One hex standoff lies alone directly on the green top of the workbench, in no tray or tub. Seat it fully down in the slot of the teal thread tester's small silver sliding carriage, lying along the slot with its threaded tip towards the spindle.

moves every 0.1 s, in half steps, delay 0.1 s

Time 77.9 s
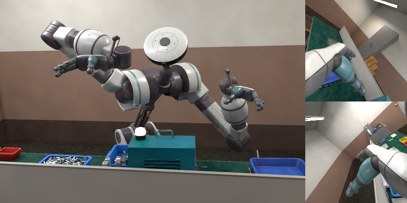C513 R416539580469521407405500532119t521486652i530630654m506630655e374507686 L596591623457524413410495544119t521513652i530370654m506370654e622677732

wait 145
R500498500 L500498500
R499488502e500488504 L500488500e474504484
R499474504e502470507 L499472502e451498471
R497458503e502454507 L497456501e442486465
R497446501e503448508 L499446502e450472464
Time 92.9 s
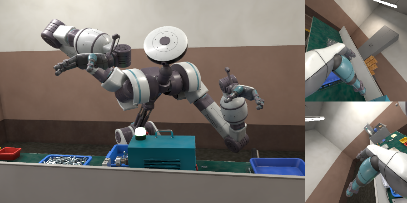C513 R416537580469521407405500532119t521486652i530630654m506630655e374505687 L596588623456524413410495544119t521513652i530370654m506370654e617677729

R500444500e503450508 L500442500e456466464
R500448500498500499500e502452505 L500448500e464464471
R500456500e501456503 L500456500e468466484
R500456500e500456500 L500456500e469466486
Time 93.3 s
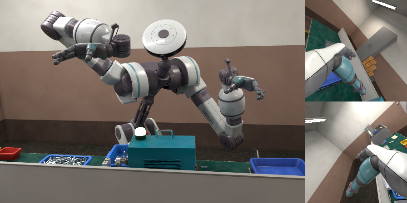C513 R416526581469521407405500532119t521486652i530630654m506630655e374494688 L596577623456524413410495544119t521513652i530370654m506370654e608671722

R503454499e502454501 L500454500e468464484
R503454499e502452501 L501454498e464464482
R501458498e502452501 L501458498e461466485
R501466498502500501500e501454496 L501468498e456472492
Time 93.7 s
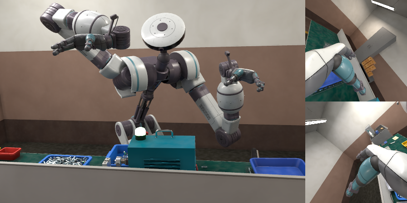C513 R416516581469520407405500532119t521486652i530630654m506630655e375485689 L595568623456524413410495544119t521513652i530370654m506370654e602663719

R501480496e502464494 L501482498e453486493
L501496498e464498493
hold
L500500500
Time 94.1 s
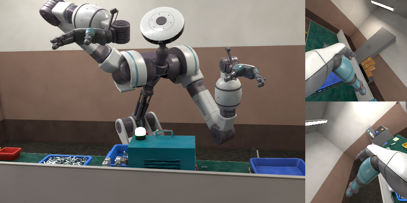C513 R416512580468521407405500532119t521486652i530630654m506630655e375477687 L596563623456524413410495544119t521513652i530370654m506370654e593660717

hold
hold
hold
R500500500
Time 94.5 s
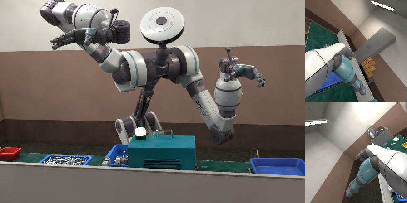C513 R416512580468521407405500532119t521486652i530630654m506630655e375478687 L596564623456524413410495544119t521513652i530370654m506370654e593660717

hold
hold
hold
hold
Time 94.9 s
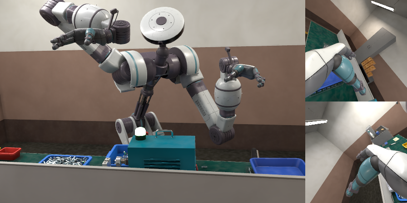C513 R416512580469521407405500532119t521486652i530630654m506630655e375478687 L596564623456524413410495544119t521513652i530370654m506370654e593660717

hold
hold
hold
hold
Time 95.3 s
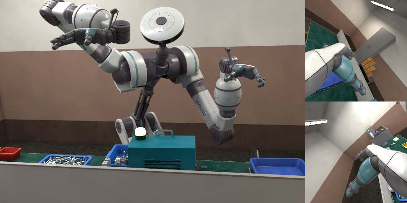C513 R416512580469521407405500532119t521486652i530630654m506630655e375478687 L596564623456524413410495544119t521513652i530370654m506370654e593660717

hold
hold
hold
hold
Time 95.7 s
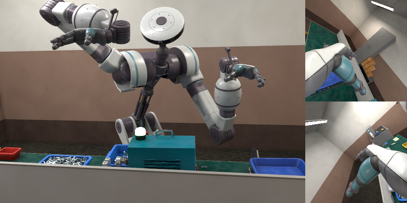C513 R416512580469521407405500532119t521486652i530630654m506630655e375478687 L596564623456524413410495544119t521513652i530370654m506370654e593660717

hold
hold
hold
hold
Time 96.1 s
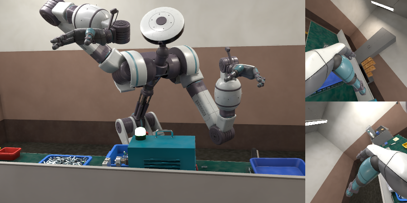C513 R416512580469521407405500532119t521486652i530630654m506630655e375478687 L596564623456524413410495544119t521513652i530370654m506370654e593660717

hold
hold
hold
hold
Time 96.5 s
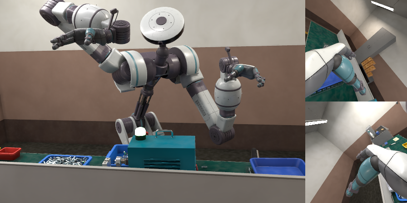C513 R416512580469521407405500532119t521486652i530630654m506630655e375478687 L596564623456524413410495544119t521513652i530370654m506370654e593660717

hold
hold
hold
hold
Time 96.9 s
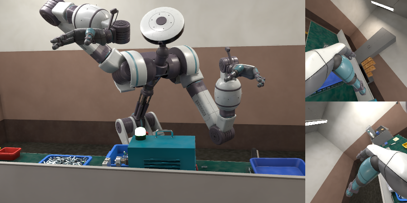C513 R416512580469521407405500532119t521486652i530630654m506630655e375478687 L596564623456524413410495544119t521513652i530370654m506370654e593660717

hold
hold
hold
hold
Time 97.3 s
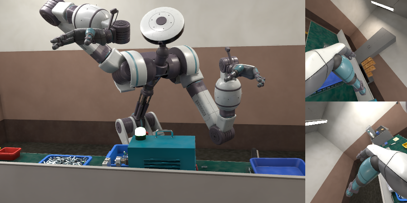C513 R416512580469521407405500532119t521486652i530630654m506630655e375478687 L596564623456524413410495544119t521513652i530370654m506370654e593660717

hold
hold
hold
hold
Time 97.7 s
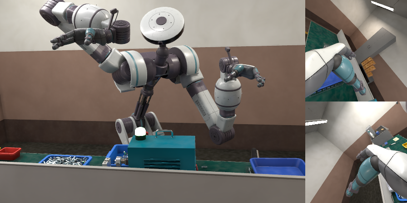C513 R416512580469521407405500532119t521486652i530630654m506630655e375478687 L596563623456524413410495544119t521513652i530370654m506370654e593660717

hold
hold
hold
hold
hold
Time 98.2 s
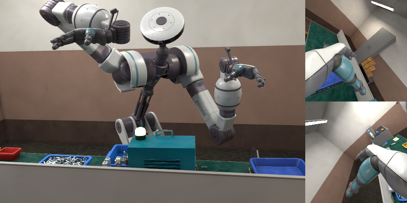C513 R416512580469521407405500532119t521486652i530630654m506630655e375478687 L596563623456524413410495544119t521513652i530370654m506370654e593660717

hold
hold
hold
hold
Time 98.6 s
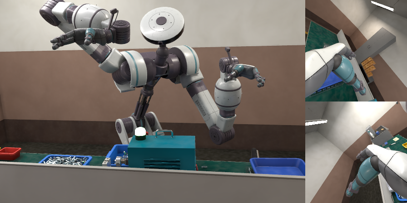C513 R416512580469521407405500532119t521486652i530630654m506630655e375478687 L596563623456524413410495544119t521513652i530370654m506370654e593660717

hold
hold
hold
hold
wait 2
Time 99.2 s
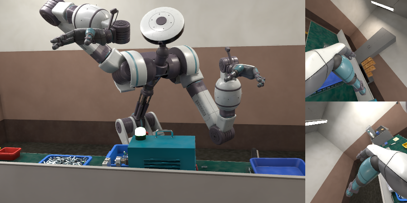C513 R416512580469521407405500532119t521486652i530630654m506630655e375478688 L596563623456524413410495544119t521513652i530370654m506370654e593660717

hold
hold
hold
hold
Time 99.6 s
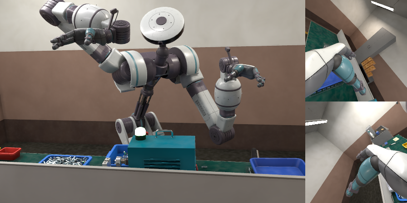C513 R416512580469521407405500532119t521486652i530630654m506630655e375478688 L596563623456524413410495544119t521513652i530370654m506370654e593660717

hold
hold
hold
hold
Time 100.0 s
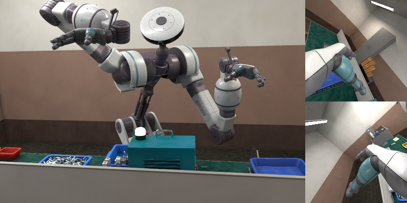C513 R416512580469521407405500532119t521486652i530630654m506630655e375478688 L596563623456524413410495544119t521513652i530370654m506370654e593660717

hold
hold
hold
hold
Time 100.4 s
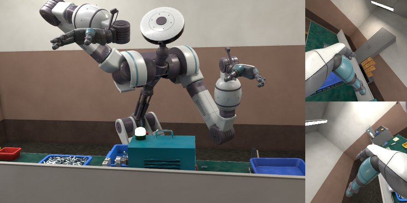C513 R416512580469521407405500532119t521486652i530630654m506630655e375478688 L596563623456524413410495544119t521513652i530370654m506370654e593660717

hold
hold
hold
hold
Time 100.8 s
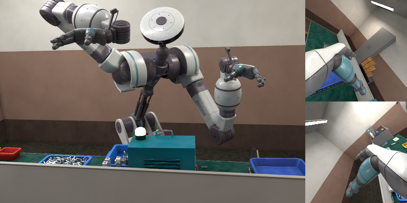C513 R416512580469521407405500532119t521486652i530630654m506630655e375478688 L596563623456524413410495544119t521513652i530370654m506370654e593660717

hold
hold
hold
hold
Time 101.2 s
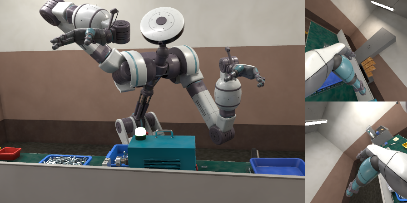C513 R416512580469521407405500532119t521486652i530630654m506630655e375478688 L596563623456524413410495544119t521513652i530370654m506370654e593660717

hold
hold
hold
hold
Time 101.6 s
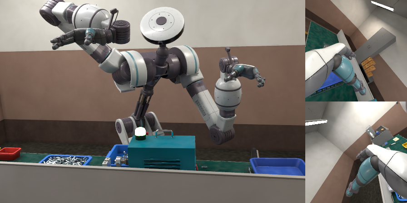C513 R416512580469521407405500532119t521486652i530630654m506630655e375478688 L596563623456524413410495544119t521513652i530370654m506370654e593660717

hold
hold
hold
hold
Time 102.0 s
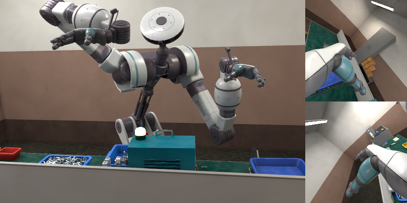C513 R416512580469521407405500532119t521486652i530630654m506630655e375478688 L596563623456524413410495544119t521513652i530370654m506370654e593660717

hold
hold
hold
hold
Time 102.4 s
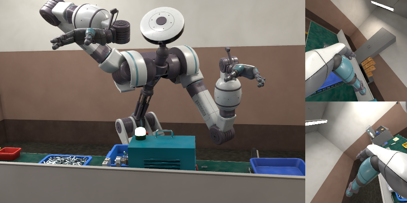C513 R416512580469521407405500532119t521486652i530630654m506630655e375478688 L596563623456524413410495544119t521513652i530370654m506370654e593660717

hold
hold
hold
hold
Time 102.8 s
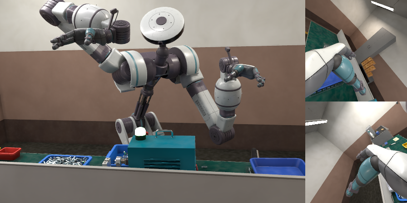C513 R416512580469521407405500532119t521486652i530630654m506630655e375478688 L596563623456524413410495544119t521513652i530370654m506370654e593660717

hold
hold
hold
hold
hold
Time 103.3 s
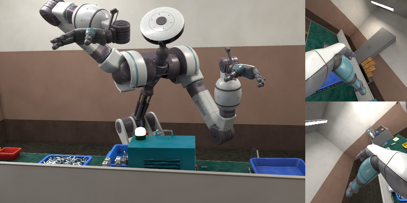C513 R416512580469521407405500532119t521486652i530630654m506630655e375478688 L596563623456524413410495544119t521513652i530370654m506370654e593660717

hold
hold
hold
hold
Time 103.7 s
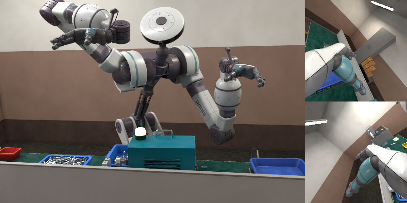C513 R416512580469521407405500532119t521486652i530630654m506630655e375478688 L596563623456524413410495544119t521513652i530370654m506370654e593660717

hold
hold
hold
hold
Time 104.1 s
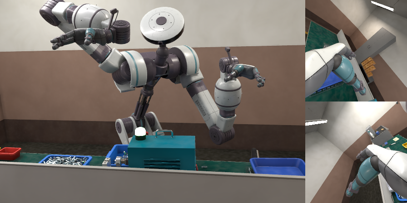C513 R416512580469521407405500532119t521486652i530630654m506630655e375478688 L596563623456524413410495544119t521513652i530370654m506370654e593660717

Ri499500500m500494500
Ri496500500m500465495
Ri494500499m501435470
Ri493500499m502437449
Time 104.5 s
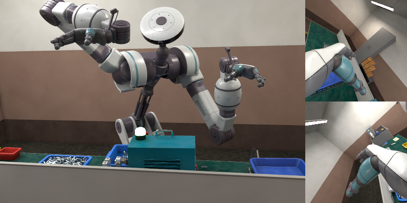C513 R416512580469521407405500532112t521486652i527629654m506607652e375478688 L596563623456524413410495544119t521513652i530370654m506370654e593660717

Rm503462447
hold
Rm501497487
Rm500499496
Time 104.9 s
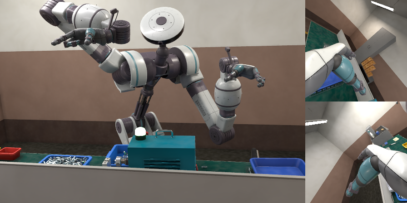C513 R416512580468521407405500532086t521486652i522630653m508555595e375478687 L596563623456524413410495544119t521513652i530370654m506370654e593660717

hold
R501504498503498499500t500502501i500491502
R503520497506494496500t500505501i500487502
R507538494512490490500t500508501i500486501
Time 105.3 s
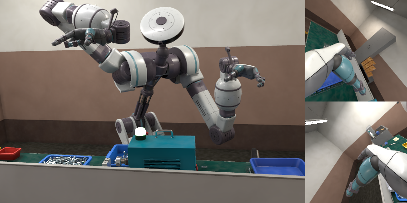C513 R416512580470522407405500531082t521487652i522624654m508554593e375478688 L596564623456524413410495544119t521513652i530370654m506370654e593660717

R511560489521486484500t500511501i500488500
R514576486527482480500t500512501i500490500
R519592484532478478500i500490498
R525598484535474475500t500505499i500489493
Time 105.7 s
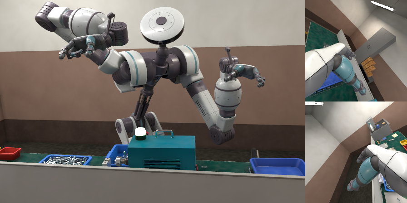C513 R419526578482538409403507522060t522501654i522608654m508554593e369484685 L596564623456524413410495544119t521513652i530370654m506370654e593660717

R537600488535470475500t499506499i501490487
R547594494531468473500t500508500i503491484
R558590498530466473500t500508498i503491488
R564586501530464473500t501510492i502491494
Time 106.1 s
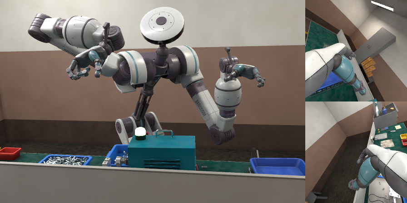C513 R429547576509559420402522505046t521508653i524594639m508554593e360498681 L596563623456524413410495544119t521513652i530370654m506370654e593660717

R573582504530462473500t502511485i501490498
R579574511527462474500t502511482i501490500
R584568515523460472500t501510487i500495500
R589564519521458474500t501509494i501495500
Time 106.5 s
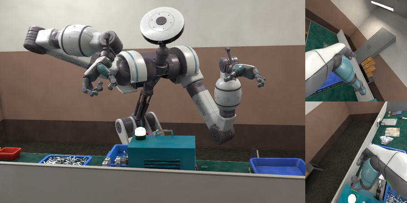C513 R445564579539569439409540487025t524523637i526582635m508554593e354512674 L595563623456524413410495544119t521513652i530370654m506370654e593660717

R594558523521458474500t500509498
R597554526521458474500t500507499
R601548532518456475500t500507500
R604544537515456476500t500503500
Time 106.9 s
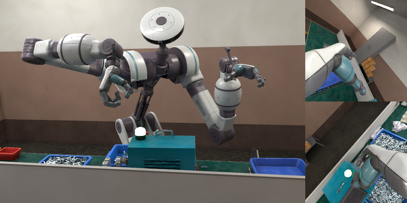C513 R466575585566566464425559470013t524533633i527578635m508554593e351525667 L596563623456524413410495544119t521513652i530370654m506370654e593660717

R606540542515454476500t500503500
R607538545515454478500t500503500
R608540549513454482500t500499500i500499500
R606542553511456487500t500502499i500496499m500500498
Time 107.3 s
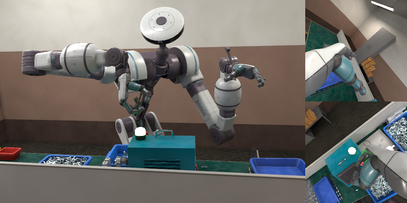C513 R488583595583556494447573456009t524537633i527578635m508554593e353538656 L596563623456524413410495544119t521513652i530370654m506370654e593660717

R598544552509458493500t500502500i500499500m500501500
R592544552508462497500t500502499i500498499m500500499
R585546551505464504500t500501500i500502500m500500501e580634402
R581546552503466510500e601626403
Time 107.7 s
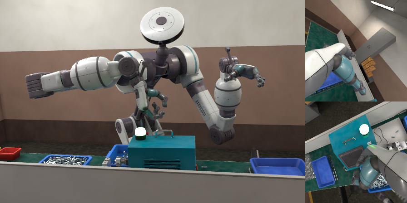C513 R508591607583552521464578448007t524539633i527576635m508554592e362562637 L595563623457524413410495544119t521513652i530370654m506370654e593660717

R579546551500466517500e615612404
R575550552497468525500
R573546551491468529500
R569544550485470533500
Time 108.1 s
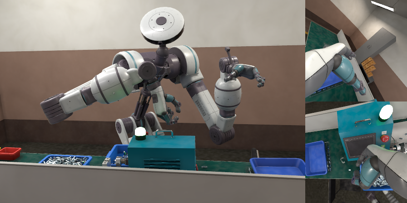C513 R523601618568562539468573439007t524539633i527578635m508554593e384586617 L596563623457524413410495544119t521513652i530370654m506370654e593660717

R567542549482472536500e657530424
R561538542477476538500e648486430
R555536536471478538500e637456438
R548536527467480537500e629442448
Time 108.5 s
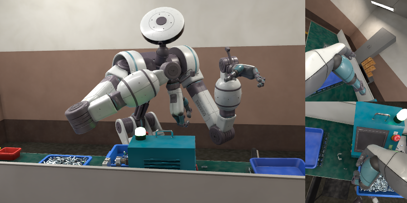C513 R534611627542582539465555424007t524539633i527578635m508554593e415592602 L596564622457524413410495544119t521513652i530370654m506370654e593660716

R543540521465480536500e625436457
R542554514463482535500e622434467
R542570507463484531500e618424476
R539592504465486525500e611414484
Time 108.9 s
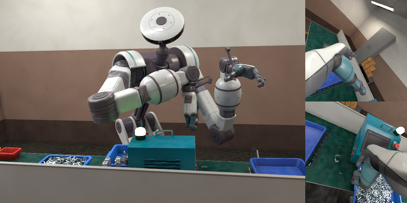C513 R542621630516596521466525409007t524539633i527578635m508554593e440580593 L596563623457524413410495544119t521513652i530370654m506370654e593660717

R533610504469488520500e608418492
R522618504477490515500e597432498
R512618507486492510500e588450505
R504604506492494503500e568462506
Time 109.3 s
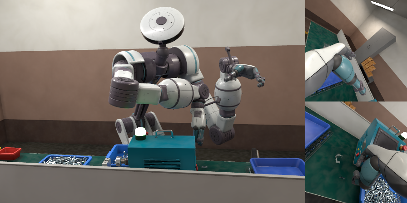C513 R547643630501600503472503404007t524539633i527578635m508554593e463564591 L596564623456524413410495544119t521513652i530370654m506370654e593660717

R500584506e545482504
R497560507498498499500
R498536506500498500500
R499518504
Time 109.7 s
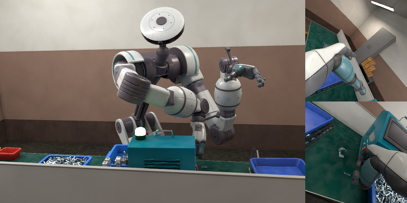C513 R547659631500600500475500403007t524539633i527578635m508554593e474561592 L596564623456524413410495544119t521513652i530370654m506370654e593660717

hold
hold
R500500500
hold
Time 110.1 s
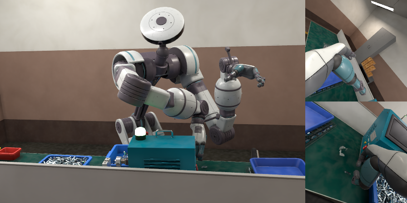C513 R547661631500600500475500403007t524539633i527578635m508554593e474562592 L596563623456524413410495544119t521513652i530370654m506370654e593660717

hold
hold
hold
hold
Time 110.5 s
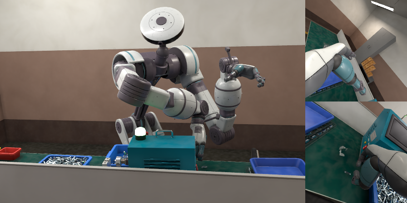C513 R547661631500600500475500403007t524539633i527578635m508554593e474562592 L596563623456524413410495544119t521513652i530370654m506370654e593660717

hold
hold
hold
hold
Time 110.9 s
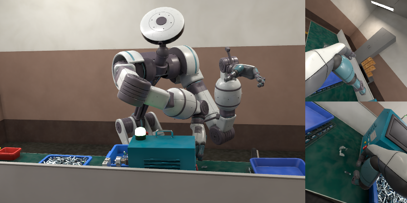C513 R547661631500600500475500403007t524539633i527578635m508554593e474563592 L596563623456524413410495544119t521513652i530370654m506370654e593660717

hold
hold
hold
hold
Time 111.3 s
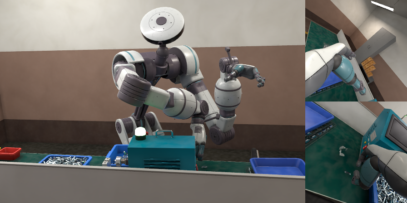C513 R547661631500600500475500403007t524539633i527578635m508554593e474563592 L596563623456524413410495544119t521513652i530370654m506370654e593660717

hold
hold
hold
hold
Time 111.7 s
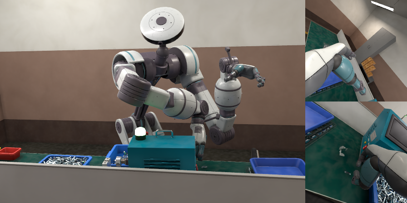C513 R547661631500600500475500403007t524539633i527578635m508554593e474563592 L596563623456524413410495544119t521513652i530370654m506370654e593660717

hold
hold
hold
hold
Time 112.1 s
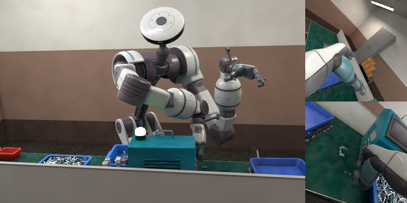C513 R547661631500600500475500403007t524539633i527578635m508554593e474563592 L596563623456524413410495544119t521513652i530370654m506370654e593660717

hold
hold
hold
hold
